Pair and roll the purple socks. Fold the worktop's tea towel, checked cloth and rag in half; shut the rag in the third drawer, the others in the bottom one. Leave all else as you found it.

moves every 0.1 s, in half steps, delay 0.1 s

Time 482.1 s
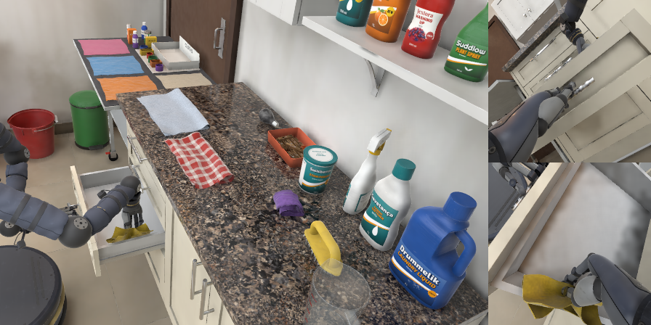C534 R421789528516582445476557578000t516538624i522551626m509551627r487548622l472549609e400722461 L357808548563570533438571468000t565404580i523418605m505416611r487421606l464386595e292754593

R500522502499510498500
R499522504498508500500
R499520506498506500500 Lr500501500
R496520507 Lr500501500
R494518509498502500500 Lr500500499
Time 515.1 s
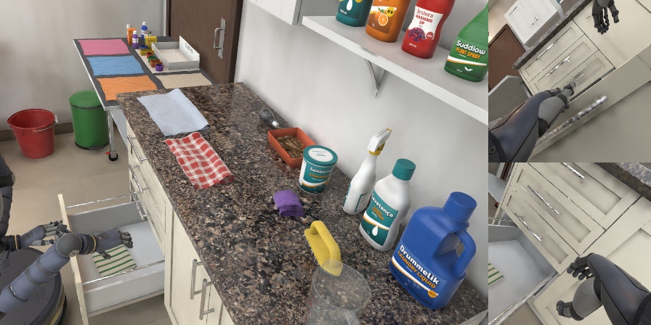C534 R417776497523594526562466570057t515511624i521583625m504583625r487583621l472585609e338786437 L344822540568565535443576470000t564404580i523420605m505416611r487421606l464386595e273784589

R500472500e498470500 L500472500e500470498
R500464500e498462500 L500462500e500464498
R500456500e500458500 L500456500e500458500
R500450500e504456501 L500450500e500456502
R500446500e506456501 L500448500e500456502
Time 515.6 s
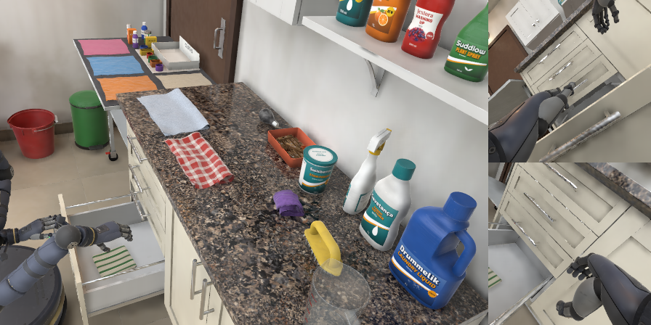C534 R417765497523594526562466570057t515511624i521583625m504583625r487583621l472585609e338776437 L344812540568565535442576470000t564404580i523420605m505416611r487421606l464386595e273774589

R500450500e504456501 L500450500e498456500
R500454500e502456500 L500454500e500456500
R500456500e500458500 L500456500e500458500
R500456500e500458500 L500458500e500458500
R500456500e500458500 L500458500e500458500
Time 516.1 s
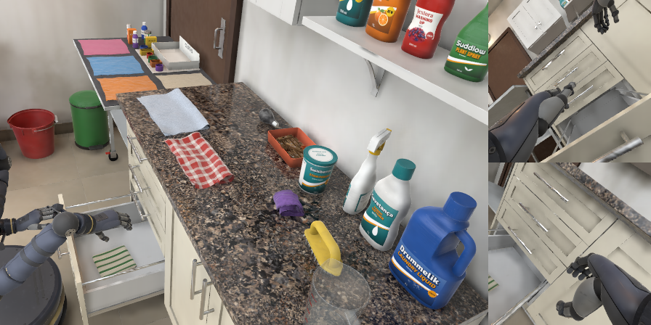C534 R417754497522594526562466570057t515511624i521583625m504583625r487583621l472585609e339767437 L344800540568565535442576470000t564404580i523420605m505416611r487421606l464386595e273765590

R500460500e498458500 L500460500e500458498
R500458500e498458500 L500458500e500458500
R500460502e498458500 L500458500e500458498
R500456502e500458500 L500456500e500458500
R500458500e498458500 L500458500e500458498
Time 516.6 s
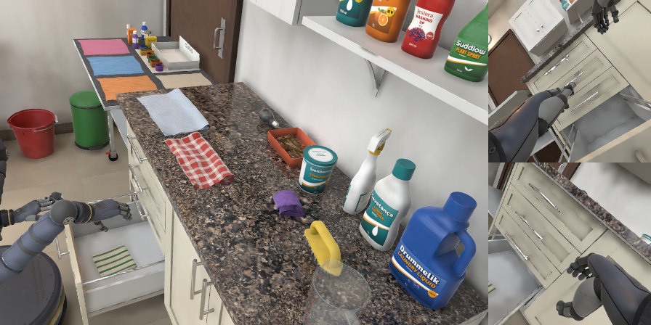C534 R417742498522594526562466570057t515511624i521583625m504583625r487583621l472585609e339755437 L344789540568565535442576470000t564404580i523420605m505416611r487421606l464386595e273754590

R500456498e500458500 L500456500e500458500
R500458500e498458500 L500458500e500458500
R500460500e498458500 L500460500e500458498
R500458500e498458500 L500458500e500458500
R500458500e498458500 L500458500e500458500
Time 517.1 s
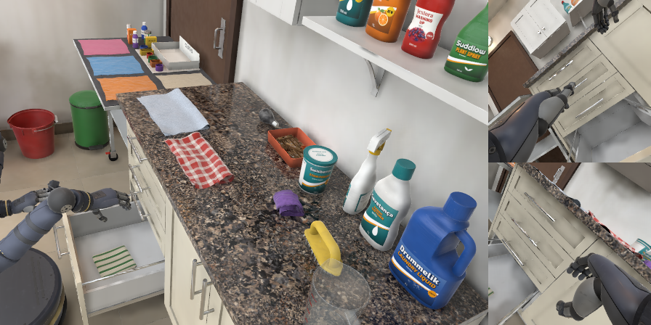C534 R417730497522594526562466570057t515511624i521583625m504583625r487583621l472585609e339742437 L344776540568565535442576470000t564404580i523420605m505416611r487421606l464386595e273740589

R500456500e500458500 L500456500e500458500
R500460500e498458500 L500460500e500458498
R500458500e498458500 L500458500e500458498
R500458500e498458500 L500458500e500458500
R500458500e498458500 L500458500e500458500
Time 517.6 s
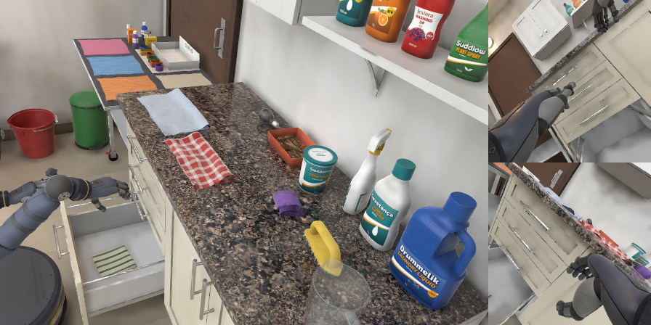C534 R417719497522594526562466570057t515511624i521583625m504583625r487583621l472585609e339733437 L344766540568565535442576470000t564404580i523420605m505416611r487421606l464386595e273731589

R500456500e500458500 L500456500e500458500
R500458500e498458500 L500458500e500458500
R500458500e498458500 L500458502e500458500
R500458500e498458500 L500458500e500458500
R500456500e500458500 L500458500e500458498
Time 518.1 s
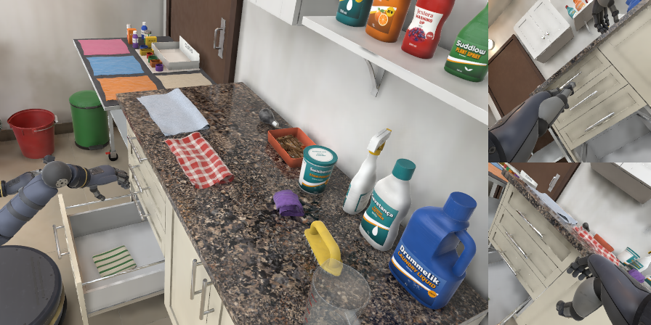C534 R417707497522594526562466570057t515511624i521583625m504583625r487583621l472585609e339719437 L344753540568565535442576470000t564404580i523420605m505416611r487421606l464386595e273717589

R500458500e498458500 L500458500e500458498
R500460500e496458499 L498458500e500458498
R500464500e494458499 L498462500e500458498
R500470500e490460498 L500470500e501460496
R498478500e492472498 L500480500e501472496
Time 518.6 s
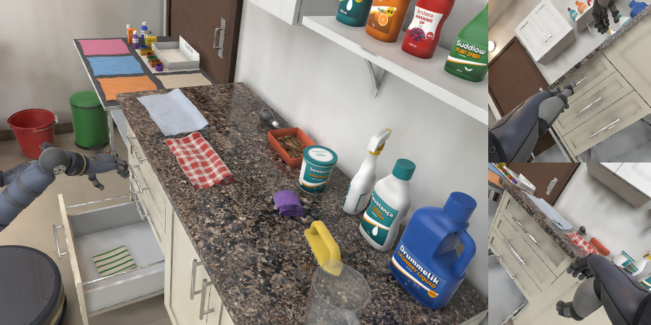C534 R417697497522594526562466570057t515511624i521583625m504583625r487583621l472585609e338707437 L344743540568565535442576470000t564404580i523420605m505416611r487421606l464386595e273706589

R498486500e496484499 L500486500e500484498
R500492502
hold
hold
hold
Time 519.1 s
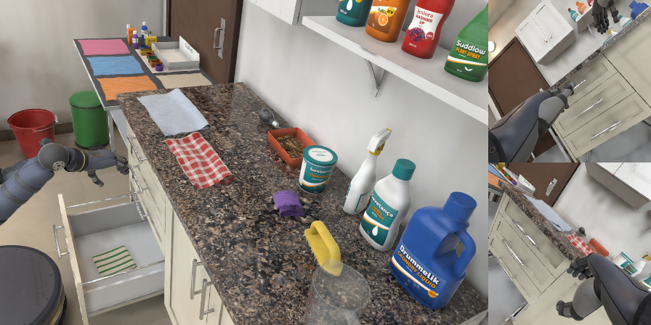C534 R417695498522594526562466570057t515511624i521583625m504583625r487583621l472585609e338705437 L344742540568565535442576470000t564404580i523420605m505416611r487421606l464386595e273704589

Lt502502501i500499502
Lt511519513i499495510m500497503r500499501
Lt507550531i499486518m500493507r500493508l501501501
Lt482579542i498478516m499487511r501483513l504504503
Lt448588532i498483509m499482511r501476513l506507505
Lt446564515r501480508l506507505
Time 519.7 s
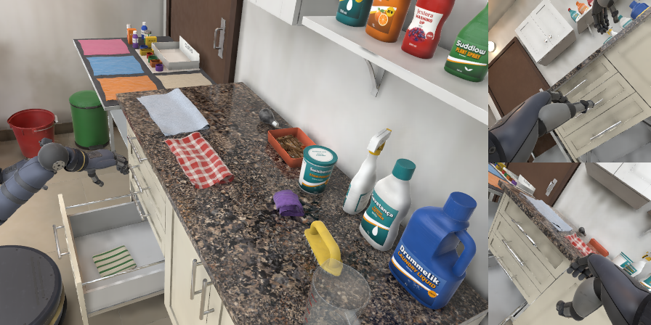C534 R417695498522594526562466570057t515511624i521583625m504583625r487583621l472585609e338705437 L344742540568565535442576470062t555476623i522397624m504402622r487404619l468390598e273704589

Lt465533502m500492503l504505504
Lt488514497i500498500m500497501
Lt493505498
hold
hold
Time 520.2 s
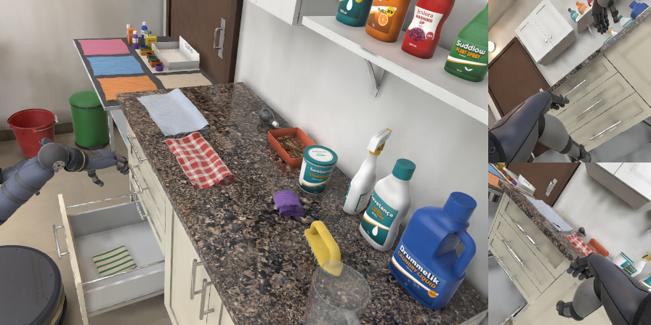C534 R417695498522594526562466570057t515511624i521583625m504583625r487583621l472585609e338705437 L344742540568565535442576470096t518511623i521395624m504394626r488393622l471395602e273704589

R500498502500500498500
R500494510503496497500
R499488522507492496500e507498497
R496480536512486493500e513498497
R493470548516480492500e515498499
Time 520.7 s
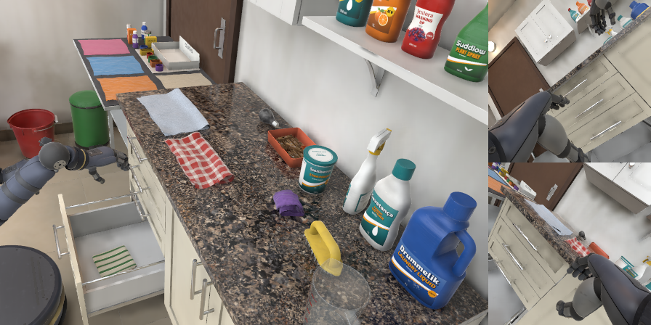C534 R417693501524592530559462571057t515511624i521583625m504583625r487583621l472585609e338705437 L344742540568565535442576470096t515512623i521396625m504394626r488393622l472395602e273704589

R490460559523478489500e520496501
R486452569528474486500e523496499
R481444572532472487500e525496500
R476434575538470486500e529494501
R472426574542470487500e531492499
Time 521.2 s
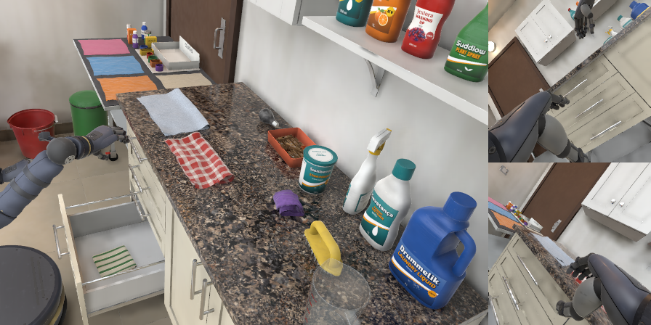C534 R413678521523577560533436569057t515511624i521583625m504583625r487584621l472585609e346704437 L344742540568565535442576470096t515512623i521396625m504394626r488393622l472395602e273704589

R469420571545472490500e533492500
R469414563548474495500e535490500
R471412555551476500500e537488500
R477412544552482506500e537486498
R487418536551486512500e537486498
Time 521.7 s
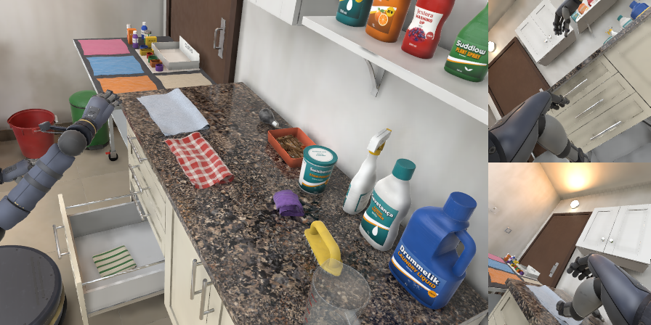C534 R405654539508542590518410540057t515511624i521583625m504583625r487584621l472585609e356701436 L344742540568565535442576470096t515512623i521396625m504394626r488393622l472395602e273704589

R501426529547492517500e541484499
R516434526544498525500e543482502
R530444528538504530500e545480509
R543452535532510532500e551478518
R553462547523516532500e559474530
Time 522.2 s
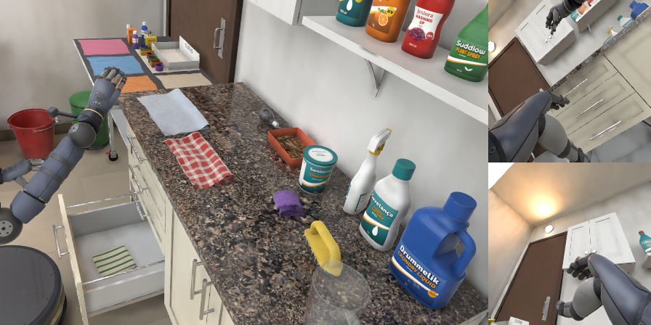C534 R410636547504507600539408505057t515511624i521583625m504583625r487584621l472585609e368696438 L344742540568565535442576470096t515512623i521396625m504394626r488393622l472395602e273704589

R555474564512520529500e567468540
R552492576497522528500e571460548
R545514580481522526500e569454547
R537532579470522524500e566448544
R530550573458522521500e562444541
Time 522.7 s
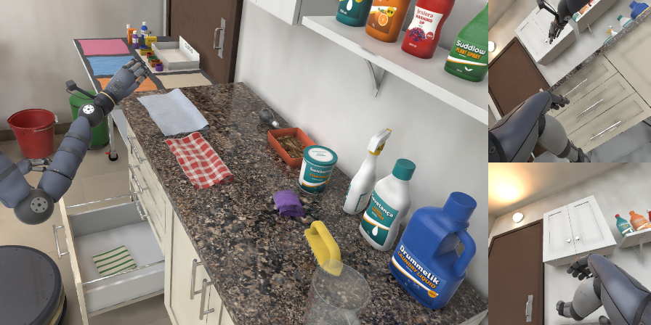C534 R423635564519513597559419499057t515511624i521583625m504583625r487584621l472585609e383688447 L344742540568565535442576470096t515512623i521396625m504394626r488393622l472395602e273704589

R522566563449520517500e557442538
R517576549443516513500
R513580534440514511500
R508578516439514508500e541440528
R506574501439512506500e536442523
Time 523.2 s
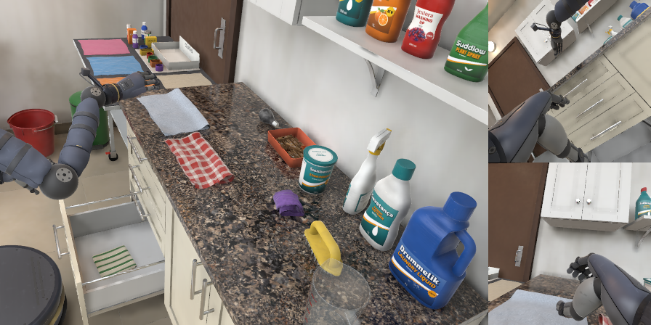C534 R429659577530563572572436527057t515511624i521583625m504583625r487584621l472585609e399670459 L344742540568565535442576470096t515512623i521396625m504394626r488393622l472395602e273704589

R507568489443508505500e528446519
R507558481448506504500e523452516
R505548477452506501500e519458515
R504538476459506501500e515464514
R503528478467504500500e512470511
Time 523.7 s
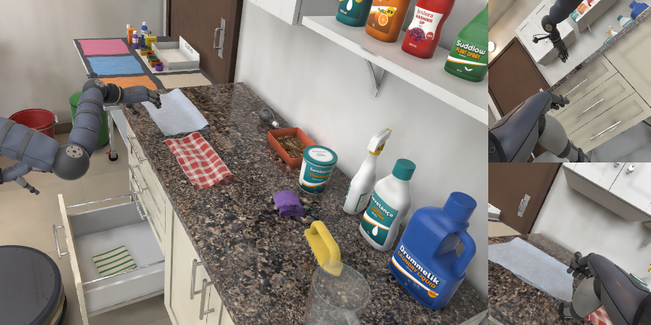C534 R430675571531589533576455548057t515511624i521583625m504583625r487584621l472585609e405658463 L344742540568565535442576470096t515512623i521396625m504394626r488393622l472395602e273704589

R505520481475502502500e509478506
R503514486485502503500e505486503
R501506494494500501500
R499500498498500500500
hold
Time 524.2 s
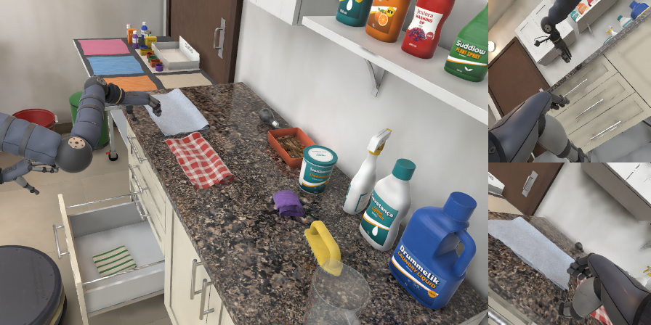C534 R431678567531593521576463552057t515511624i521583625m504583625r487584621l472585609e406655464 L344741540568565535442576470096t515512623i521396625m504394626r488393622l472395602e273704589

hold
hold
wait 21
L519484523500500502500t500488502i500507501m500507500r500507500l500505503
L536468548497502503500t500483502i500512501m500512500r500512500l501509505
L544460558497502505500t500484501r500511500
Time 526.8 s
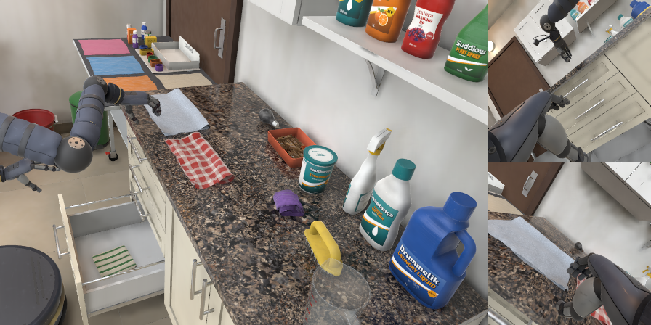C534 R431678567531593521577462552057t515511624i521583625m504583625r487584621l472585609e406654464 L347739544567565535442576470093t515507624i521400626m504397626r488397622l472397603e274703591

L540460557497504505500t500489500m500511500r500511500l501509504e513470557
R500500500 L539458554497504505500t500490500i500506499m500511500r500511500l500510503e513468557
L537458554499502506500t500487500i500509500m500511500r500511500l500510502e510466552
L537456554499502506500t500487500i500510500m500512500r500511500l500511501e507464549
L535456553497502505500t500490500i500510500m500512500r500512500l500513500e505462548
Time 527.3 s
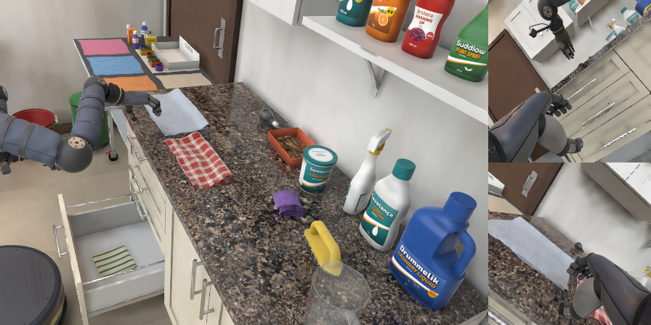C534 R431678567531593521577462552057t515511624i521583625m504583625r487584621l472585609e406655464 L357729558564570531437571470056t515486625i521414626m504415626r488415622l473414609e276695606

L533454553497502505500t500492500i500511500m500512500r500512500l500513500e504462546
L531454552497502505500t500491500i500512500m500513500r500512500l500512500e504460544
L529452552497502505500t500490500i500513500m500513500r500513500l500512500
L527448552499502506500t500497500i500508500m500502500r500506500l500504500
L523444551499502506500t501491497i500507498m500503498r500506500l500505500
